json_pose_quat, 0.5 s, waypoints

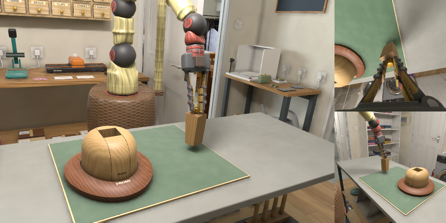R 548 265 176, 32 4 -95, -11 99 0, 20. Base. Camera 1430 21 453, -94 15 -32, 14 99 6
{"arm": {"position": [0.548, 0.265, 0.176], "rotation": [0.161, -0.052, 0.985, 0.011], "gripper": 0.020}, "base": [0.000, 0.000, 0.000]}

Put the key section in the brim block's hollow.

{"arm": {"position": [0.579, 0.205, 0.285], "rotation": [0.164, -0.022, 0.986, -0.006], "gripper": 0.011}}
